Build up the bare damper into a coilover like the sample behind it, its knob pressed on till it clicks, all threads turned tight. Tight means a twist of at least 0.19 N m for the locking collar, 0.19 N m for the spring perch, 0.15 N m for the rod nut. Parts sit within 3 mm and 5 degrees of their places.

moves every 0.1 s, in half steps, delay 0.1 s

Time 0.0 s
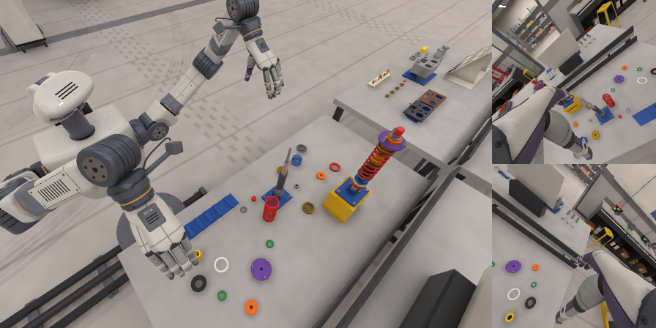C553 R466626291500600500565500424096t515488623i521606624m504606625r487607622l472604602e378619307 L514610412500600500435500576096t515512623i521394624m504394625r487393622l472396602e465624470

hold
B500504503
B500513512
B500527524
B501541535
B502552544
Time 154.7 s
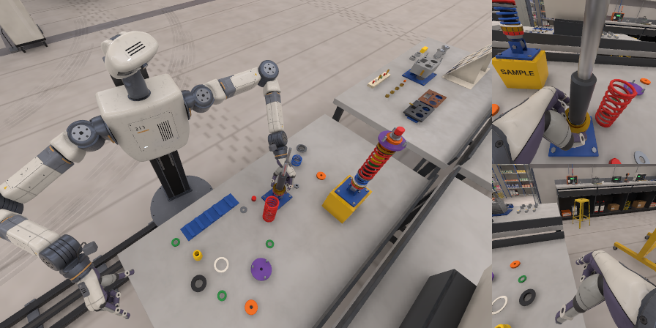C553 R416700276559580511519500402072t515488623i515606624m506543574r490540566l479539560e307671329 L545725386464577447417500556034t515487624i515419625m506457565r490459558l479459553e528651497

L500500500500516500500m500499498r499499499l500499499
L502500500500514500500
L502502500500514500500
L502500498500516500500
L502500498500518500500
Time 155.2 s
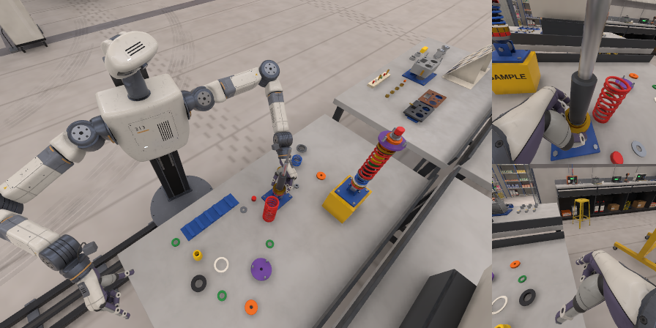C553 R416700276559580511519500402072t515488623i515606624m506543574r490540566l479539560e307671329 L545726386458577451424500566035t516488624i516420625m506456563r490458557l478458552e529650495

L502500498500518500500
L500500498500516500500
L500500498500516500500
L500498498500516500500
L502500498500518500500
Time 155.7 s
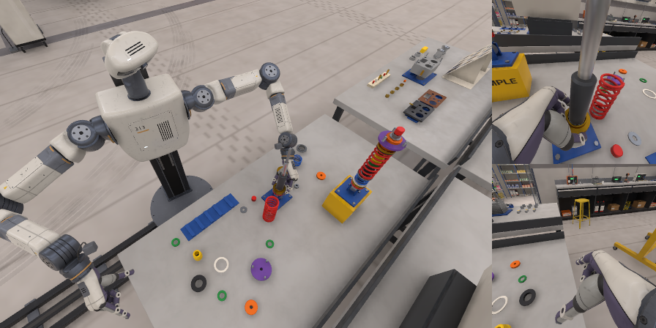C553 R416700276559580511519500402072t515488623i515606624m506543574r490540566l479539560e307671329 L545726385452577458434500575035t516488624i515420625m506456563r490458557l478458552e530653494

L502500498500522500500
L503500495500552500500
L504500491500584500500
L505500487500606500500
L503500486500610500500
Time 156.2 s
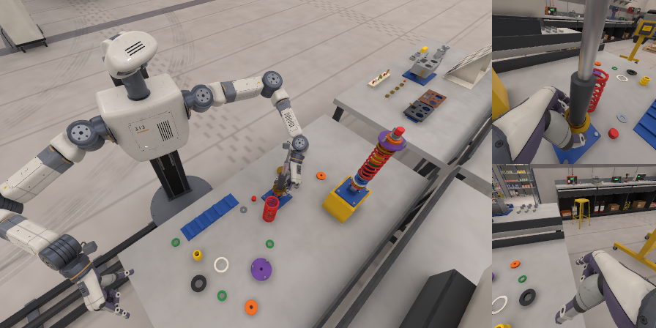C553 R416700276559580511519500402072t515488623i515606624m506543574r490540566l479539560e307671329 L545726385438577481471500596035t515488624i515420625m506456563r490458557l478458552e533659488

L499500485500612500500e529568342
L497500485500614500500e519548322
L495500487500614500500
L492498488502608498500t499489499i501511499r500499499
L492498490502592498500t499496500i500504500
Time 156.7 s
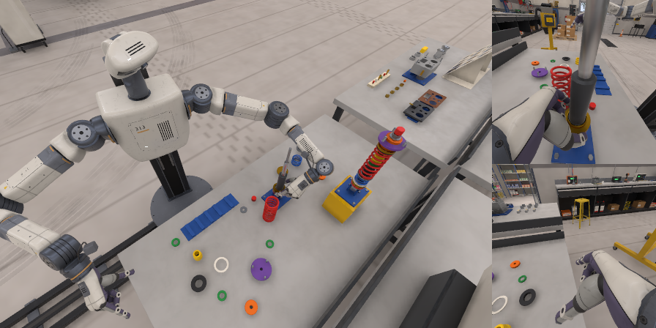C553 R416700276559580511519500402072t515488623i515606624m506543574r490540566l479539560e307671329 L545726385447577537559501581035t516488624i515420625m506456563r490458556l478458552e539674451

L493498492502570498500t500501500i500499500r500501500
L497498495500540498500t500502500i500496500r500501500
Lt499504500i500494500
Lt499506500i500493500m500501505r500502503l501502502
L500502502502500500500t499504500m500500506r500501506l500501503
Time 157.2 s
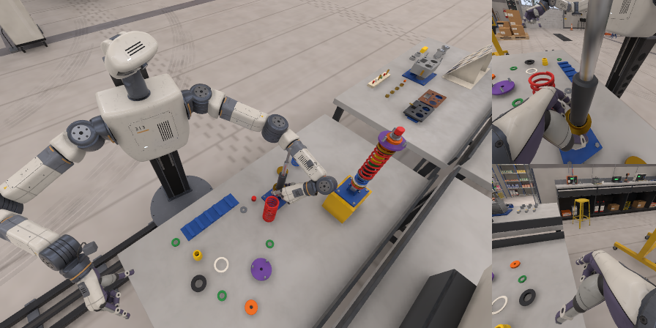C553 R416700276559580511519500402072t515488623i515606624m506543574r490540566l479539560e307671329 L545725384467577555586501551042t516492624i515415625m506456563r490458556l478458552e536675430

Lt500502500m500500507l500502506
Lm500500506r500500503
Lt500499500m500501505r500500502l501501504e502490498
Lm500500503r500500502
Lr500500502l501500502e504482499
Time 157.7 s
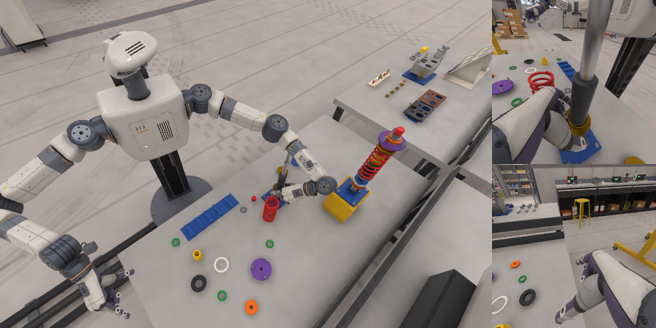C553 R416700276559580511519500402072t515488623i515606624m506543574r490540566l479539560e307671329 L545725384467576555586500551046t515495624i515412625m506457574r490460563l479461559e536674429

L500502500500498500500r500500502
L504500501500482500500r500500502
L505500503500460500500e513492552
L508500508500430500500
L508500510500406500500
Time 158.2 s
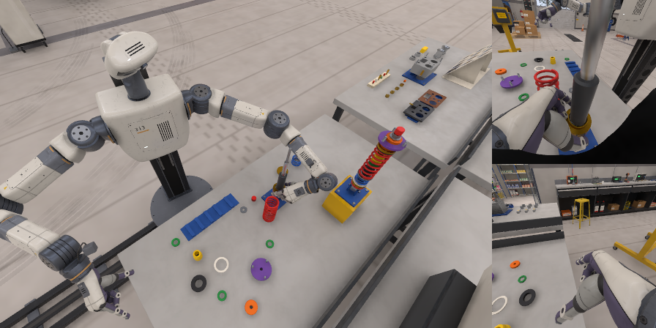C553 R416700275559580511519500402072t515488623i515606624m506543574r490540566l479539560e307671329 L545725384458576549576500565046t515495624i515412625m506456574r490460566l479461560e538672433

L507500514500392500500
L505498513498388500500
L501498513498388500500
L499498512498388500500
L497498514500390500500
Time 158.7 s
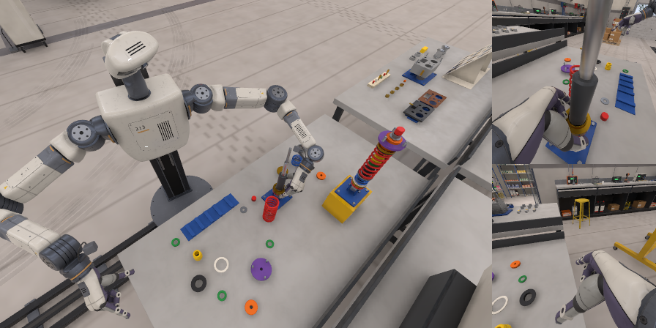C553 R416700276559580511519500402072t515488623i515606624m506543574r490540566l479539560e307671329 L545726385436577499499500600046t515495624i515412625m506456574r490460566l479461560e538667471

L497500514500394500500
L495500511500418500500
L495500505498452500500
L498500500498476500500
L500500500500484500500
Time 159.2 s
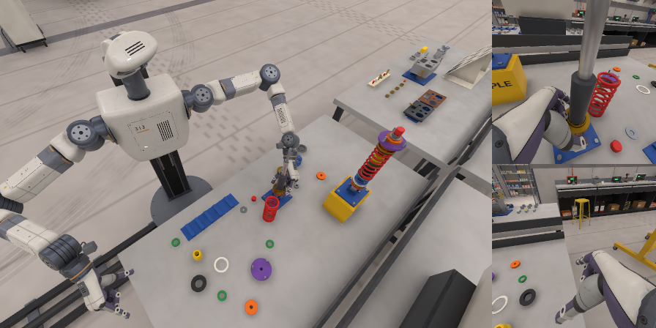C553 R416700276559580511519500402072t515488623i515606624m506543574r490540566l479539560e307671329 L545726385450576459436500577046t515495624i515412625m506456574r490460566l479461560e530654494

L500500502500484500500
L500500502500484498500
L498500502500484500500
L500502502502484500500e496498507
L500500502500482500500
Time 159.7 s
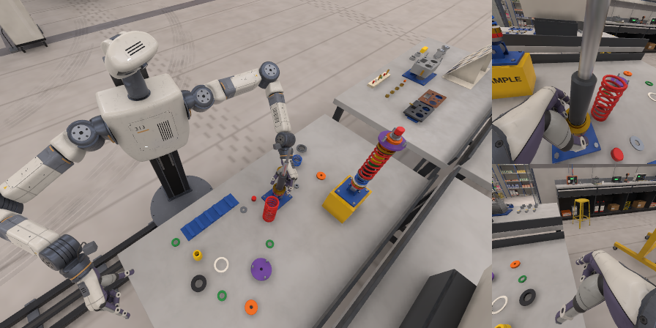C553 R416700276559580511519500402072t515488623i515606624m506543574r490540566l479539560e307671329 L545726386456577453427500568046t515495624i515412625m506456574r490460566l479461560e529652496

L498500502500484500500
L498498502500484500500
L498500500500484500500
L498500500500482500500
L498500502500480500500
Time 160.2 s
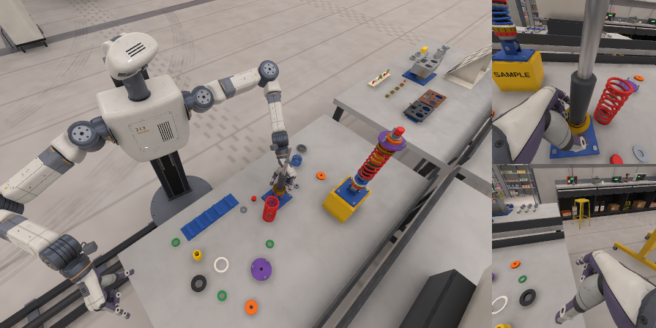C553 R416700276559580511519500402072t515488623i515606624m506543574r490540566l479539560e307672329 L545726386462577448419500559046t515495624i515412625m506456574r490460566l479461560e528652497

L498500502500472500500
L498500502500462500500
L498500502498456500500
L498498502498456500500
L496500501500452500500t500495500i500506500
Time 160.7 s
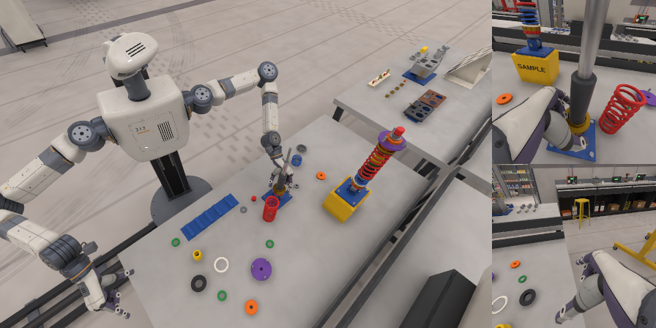C553 R416700276559580511519500402072t515488623i515606624m506543574r490540566l479539560e307672329 L545726386478577440406500534046t515495624i515412625m506456574r490460566l479461560e528654498

L492500498500436500500
L490500498500420500500i500506500
L490500500500420500500t500496500i500505500e542540411
L490500500500432500500t500496500i500505500
L494500499502456500500t500496500i500500501
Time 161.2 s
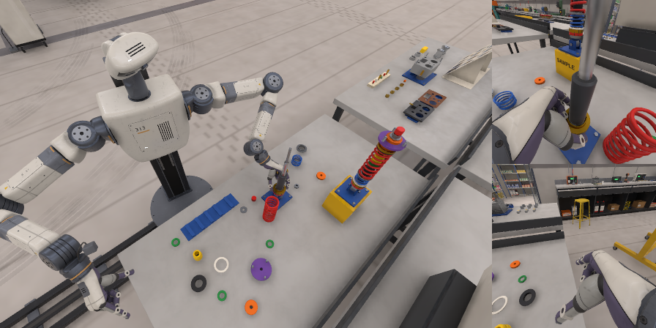C553 R416700276559580511519500402072t515488623i515606624m506543574r490540566l479539560e307672329 L544725386514576437402500479037t515490624i515418625m506456574r490460566l479461560e534660487

L496502499502478500500t501495500i500507500l500500499
Lt501487499i501517498m500500497r500500497l500500498
Lt502478497i502525495l501500497
L502502500500514500500m500500497r500500497
L504502501500532500500t502476496i502525495m500500497r500500497l501499497
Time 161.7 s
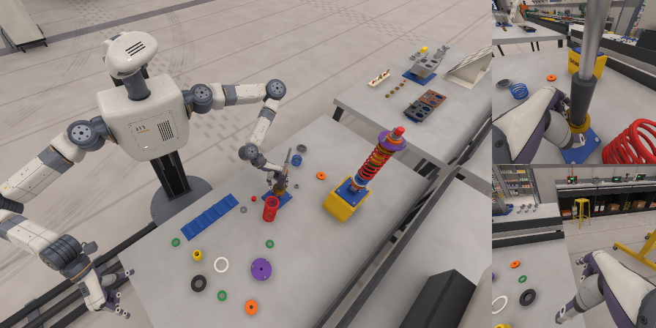C553 R416700276559580511519500402072t515488623i515606624m506543574r490540566l479539560e307671329 L544725386523576440406500465035t515488624i515420625m506456571r490460563l479461557e537663478

L506502501500558500500m500500497r500500497
L508502500502578500500m500500497r500500497l500500498
L510502500502586500500t501476496m500500497r500500497l500500498
L509502498500582502500
L507504497500574502500t500476496m500500497r500499498l500499498
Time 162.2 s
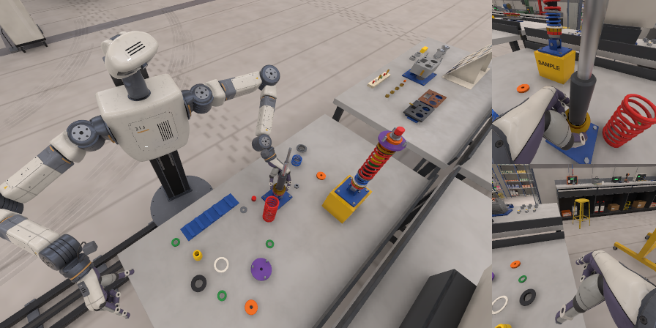C553 R416700276559580511519500402072t515488623i515606624m506543574r490540566l479539560e307671329 L545725386488577437402500519035t516488624i514420625m506456567r490460559l479460554e530656494

L504502499500556502500
L502502498500536500500
L502502498500522500500m500499498r500499498l500499499
L500502500500518502500
L500502500500516502500
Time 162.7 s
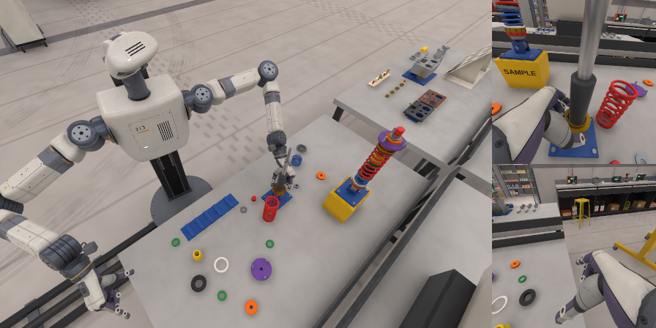C553 R416700276559580511519500402072t515488623i515606624m506543574r490540566l479539560e307671329 L545725386465577446416500554035t516487624i514420625m506455563r490458556l478459552e528652497

L500504500502516502500t499477496r499498499l500499499
L500502500502516500500
L502504500502516500500
L502504500500516500500
L502502500500516500500e504500493
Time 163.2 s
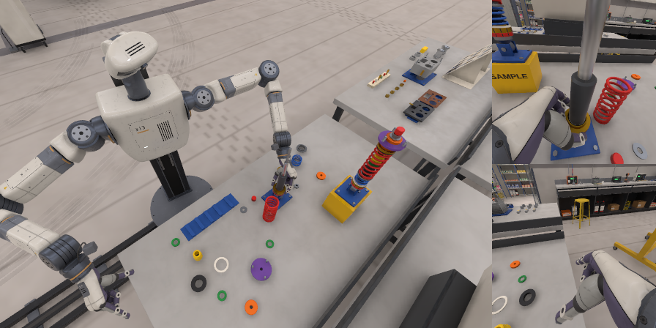C553 R416700276559580511519500402072t515488623i515606624m506543574r490540566l479539560e307671329 L545725386459577451424500565035t516488624i514420625m506455563r490457556l478458551e529651496

L502502498500516500500
L500502498500516500500
L500502498502526500500
L503502497502542500500
L503502495500554502500
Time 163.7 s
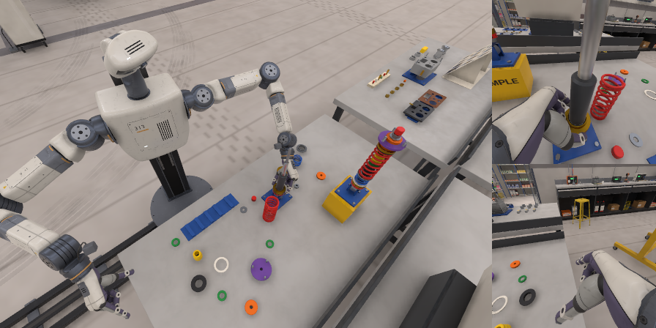C553 R416700276559580511519500402072t515488623i515606624m506543574r490540566l479539560e307671329 L545725385452577458434500575035t516488624i514420625m506455563r490457556l478458551e530652495

L504502493500564502500
L502502490500578502500
L503502488500592500500
L501502488500600500500
L499502487502600500500
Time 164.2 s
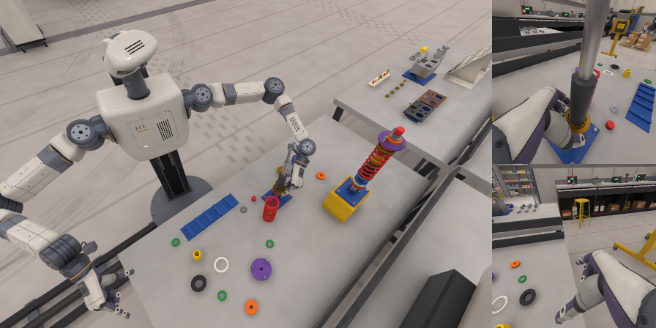C553 R416700276559580511519500402072t515488623i515606624m506543574r490540566l479539560e307671329 L545726385436577499499501600035t516488624i514421625m506455563r490457556l478458551e537667475

L497502487502602500500
L494502489502602500500t498476496i504523496
L492502488502604498500e493518335
L492500490502600498500e485502345
L492498492502582498500e482496379
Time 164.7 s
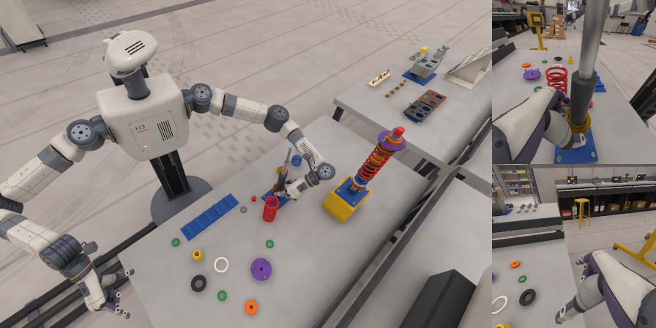C553 R416700276559580511519500402072t515488623i515606624m506543574r490540566l479539560e307671329 L545726384452577542567501574035t517488625i516421625m506455563r490457556l478458551e539675446

L493498496502562500500t495475496e484484415
L496498499502536500500e490482453
L500498500502518498500
L500498500t492476495
hold
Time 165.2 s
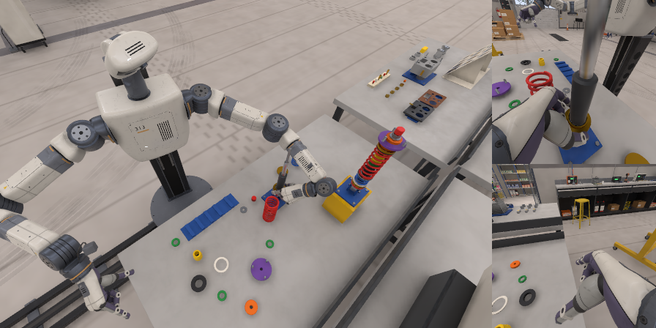C553 R416700276559580511519500402072t515488623i515606624m506543574r490540566l479539560e307671329 L545726384469577557588501547035t519488625i515421625m506455563r490457556l478458551e536672428

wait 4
L500498500t491476495
hold
hold
Lt495488499i502512499
Lt501500500i500501500
Lt500502500i500498500
Lt500504500i500496500
Lt499509499i500490500m500501503r500501502l500501501
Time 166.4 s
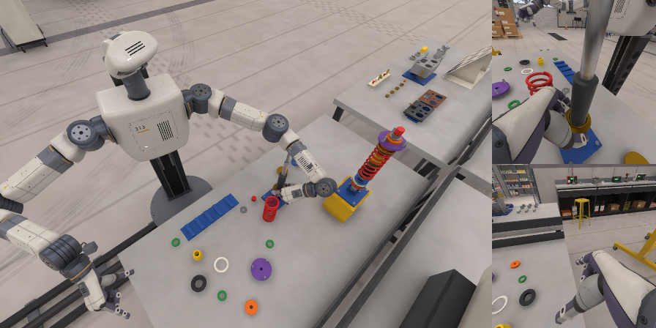C553 R416700276559580511519500402072t515488623i515606624m506543574r490540566l479539560e307671329 L545725384470576557589500546039t518491625i514419625m506455563r490457556l478458551e536672427

Lt499508499i501491500m500501507r501504504l501502505
Lt498504500i501495500m500502507r500501505l500501503
Lt498500500m500500506r500501503l501502505
Lt499498500m500500505r500499505l500500503
hold
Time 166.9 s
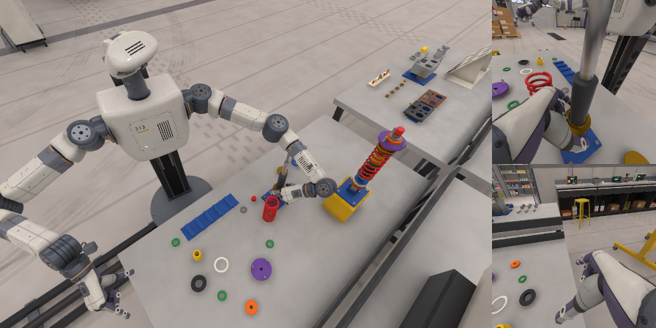C553 R416700276559580511519500402072t515488623i515606624m506543574r490540566l479539560e307671329 L545725384471576558589500545049t515497624i515410625m506457571r490459561l478460556e536672427

Ll500500502
Lr500500502
hold
Lr500501501l501500501
Lr500501501
Lt499500500m500500501l501501501
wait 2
L502498500500474500500
L505494503500448500500
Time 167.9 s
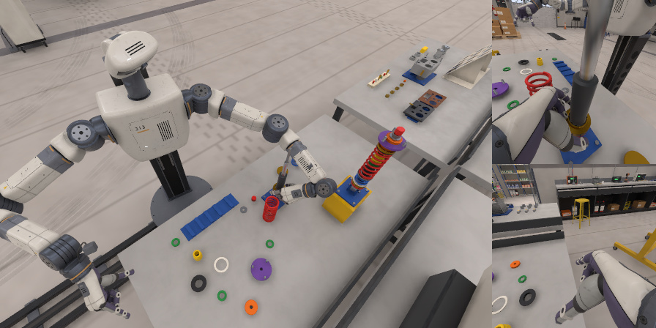C553 R416700276559580511519500402072t515488623i515606624m506543574r490540566l479539560e307671329 L545725384470576557589500546048t515496624i515410625m506457575r490460566l479461560e536672429

L508492508500422500500e525490610
L508490510498412500500
L508488512500404500500
L506486511498404502500
L513484515498402500500
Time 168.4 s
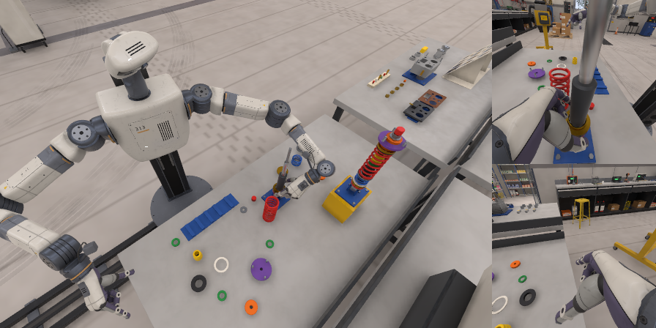C553 R416700276559580511519500402072t515488623i515606624m506543574r490540566l479539560e307671329 L545724384444577532549499587048t515496624i515410625m506457575r490460566l479461560e540670452

L526480522498404500500
L548474531498412498500
L567468539499426494500
L578464548503450488500
L577462552505474487500
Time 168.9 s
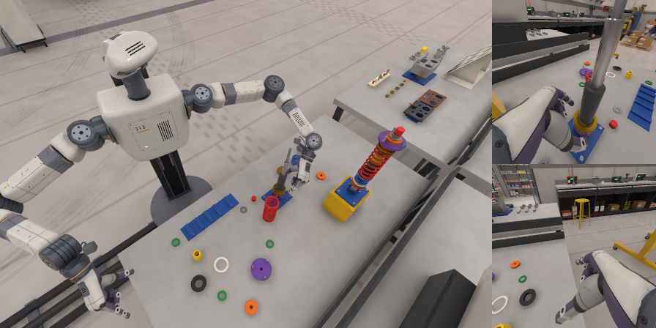C553 R416700276559580511519500402072t515488623i515606624m506543574r490540566l479539560e307671329 L553718388439578485477500597048t515496624i515410625m506457575r490460566l479461560e535660484

L562468544505490487500
L546476533504498491500
L525488518501500494500
hold
hold
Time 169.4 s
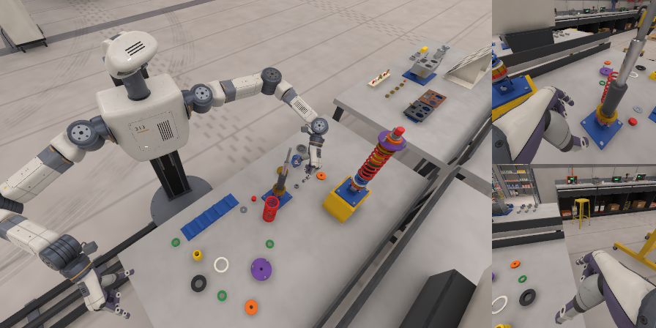C553 R416700276559580511519500402072t515488623i515606624m506543574r490540566l479539560e307671329 L567712398448583481465500594048t515496624i515410625m506457575r490460566l479461560e533656490

hold
hold
R500490500e500494500 L500492500e500490500
R500476500e500478500 L500476500e500474500
R500458500e500460500 L500456500e500458502
R500446500e500450500 L500446502e500452502
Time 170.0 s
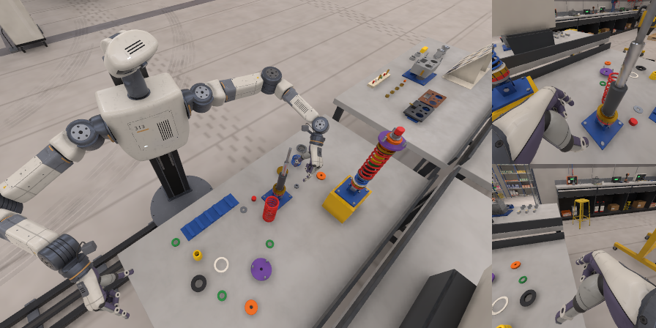C553 R416698276559580511519500402072t515488623i515606624m506543574r490540566l479539560e307670329 L568710398449584480465501594048t515496624i515410625m506457575r490460566l479461560e532654490

R500440500e500448498 L500440500e500450502
R500446500e500452500 L500448500e500452502
R500452500e500454500 L500452500e500452500
R500456500e500454500 L500456500e500452500
R500462500e500454502 L500462500e500452498
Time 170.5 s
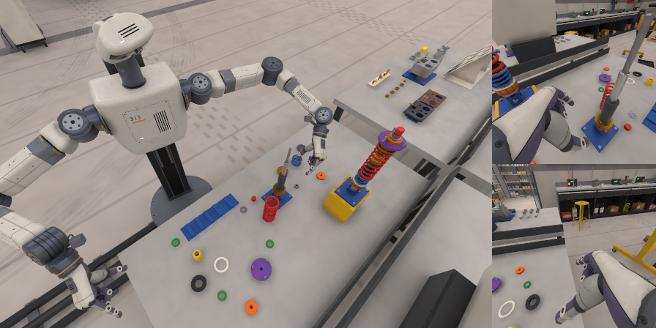C553 R416684276559580511519500402072t515488623i515606624m506543574r490540566l479539560e307655329 L568696398449584480465500594048t515496624i515410625m506457575r490460566l479461560e532640490

R500476500e498464502 L498476500e500464498
hold
L500500500
hold
hold
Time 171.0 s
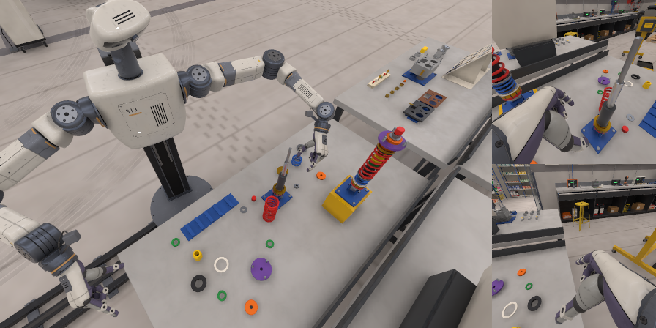C553 R416680276559580511519500402072t515488623i515606624m506543574r490540566l479539560e307651329 L567692398449584480465500594048t515496624i515410625m506457575r490460566l479461560e532636490

hold
B500500501
B500500509
R500500500 B500500522
B500500537
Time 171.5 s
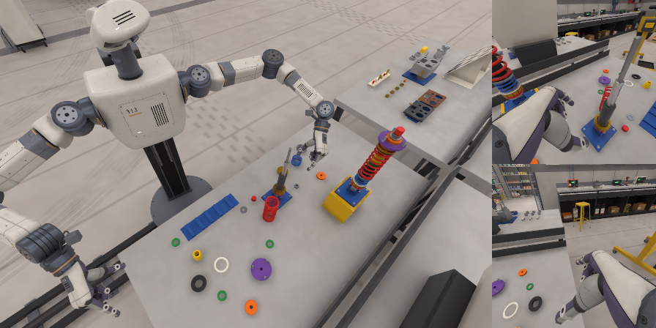C553 R420680276559580513521500402072t515488623i515606624m506543574r490540566l479539560e310651327 L568691402449584479462500593048t515496624i515410625m506457575r490460566l479461560e531636493

B500500551
B500500563
B500500570
B500500573
B500500575
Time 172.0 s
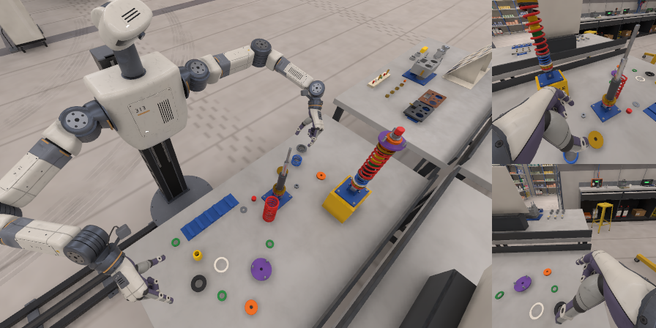C553 R452680283555580524540500408072t515488623i515606624m506543574r490540566l479539560e330651313 L572691436454584469445501584048t515496624i515410625m506457575r490460566l479461560e520636515

B500500575
B500500569
B500500561
B500500550
B500500537
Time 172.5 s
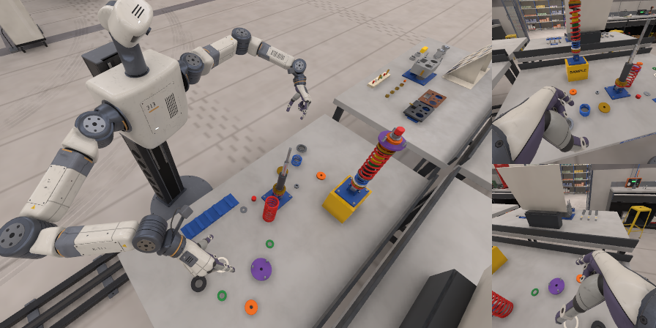C553 R490680303547580538563500422072t515488623i515606624m506543574r490540566l479539560e369651299 L567692481464584458425501566048t515496624i515410625m506457575r490460566l479461560e493636546

B500500522
hold
hold
hold
hold
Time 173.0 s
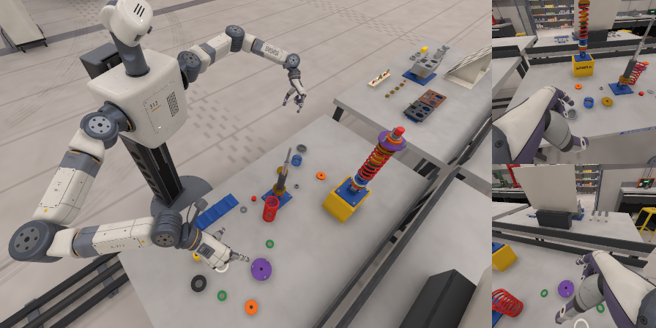C553 R495680306546580539565500424072t515488623i515606624m506543574r490540566l479539560e374651298 L565691488465584457423500564048t515496624i515410625m506457575r490460566l479461560e489636550

hold
R496518501500498500500t500503501i500497501 L503512484500490502500t500499500i500501500
R490544500500496500500t500512501i500489501 L508524465498478502500i500502500
R480580498500492500500i500489501 L512546437497462503500
R476600497500488500500t500512500i500488500 L516560419497450503500t500499500
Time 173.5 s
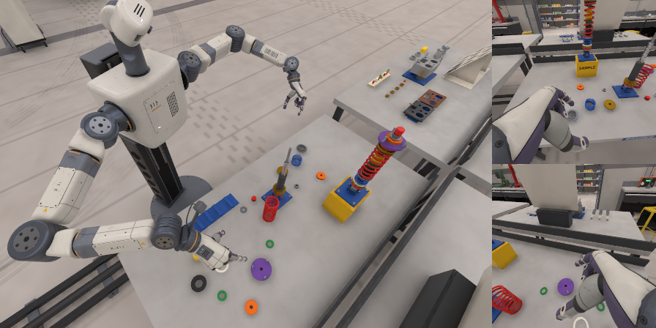C553 R493687306545580541567500426056t515498625i515595625m506543574r490540566l479539560e372652299 L567696482470583452415500553046t515496624i515412625m506457575r490460566l479461560e489636550

R476598499500488500500t500504501i500495501 L514560419495452503500
R482580500500488500500t500515501i500484501m500500497r500500498l500500498 L511548433494460501500
R484564499500488500500t500507500i500493500m500500499r500500499l500500499 L510540447496466501500
R484562500500488500500t501516499i501485499m500500498r500500498l500500498 L509540449496466501500
R486558499500490500500t500494499i500507499m500500502r500500501l500500501 L509536451496470499500
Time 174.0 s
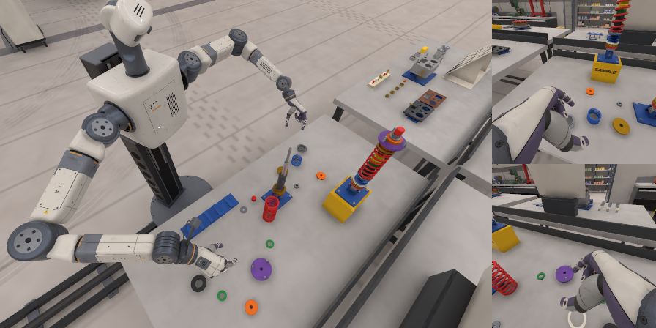C553 R488707306540580545575500434034t516512625i516580626m506543573r490540564l478539558e369655300 L570708465487580442402499521046t515495624i515412625m506457575r490460566l479461560e493640546

R488552499500492500500 L508532457498474500500
R490548500500492500500r500500502 L508530463498478500500
R490544500500492500500 L508530463498478500500
R490546500500490500500 L508530465498476500500
R488552499500490500500 L509534457496472499500e513554476
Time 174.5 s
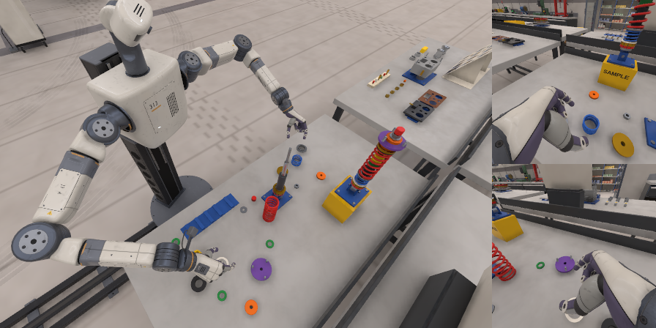C553 R486718306537580548579500439046t515505624i515588625m506543574r490540566l478539560e369657301 L572715456497579439400500504046t515495624i515412625m506457575r490460566l479461560e497644543

R482576498500484500500 L511552441496464499500e517584461
R478592499500482500500 L513568431494458499500
R480586498500482500500 L513564439494462499500
R488560499500488500500 L509546461496474499500
R494528501 L503524484
